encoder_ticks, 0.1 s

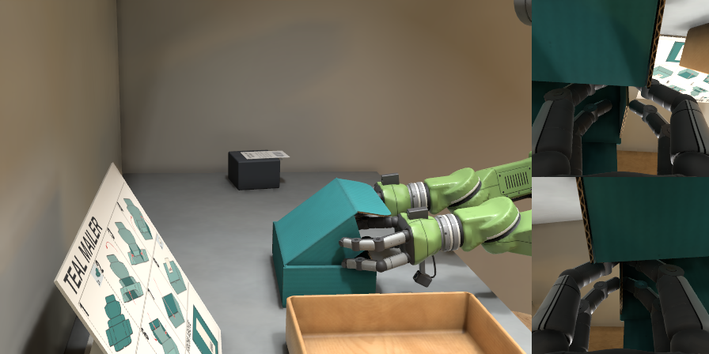R joints -25 -39 27 98 -70 -34 4, 508 -132 99, 99 -8 -14, 8 100 5, 0, tips 19 -5 146, 18 7 146, -18 6 146, -18 -6 146. L joints -34 -21 3 109 -64 -40 0, 516 69 99, 99 -1 -14, 0 100 -5, 22, tips 19 19 147, 18 -19 147, -18 -18 147, -18 19 147. Torso joints 706. Base. Camera 767 1185 517, -10 -96 -26, -99 10 2
1762,1606,2357,3168,1250,1656,2092,0,19,-5,146,18,7,146,-18,6,146,-18,-6,146,1661,1805,2082,3292,1316,1590,2050,22,19,19,147,18,-19,147,-18,-18,147,-18,19,147,706,0,0,2048

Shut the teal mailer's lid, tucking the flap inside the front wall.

1762,1608,2355,3168,1244,1655,2098,0,19,22,129,18,-30,121,-18,-29,120,-18,28,122,1605,1755,2075,3335,1296,1530,2112,22,19,19,147,18,-19,147,-18,-19,147,-18,19,147,706,0,0,2048
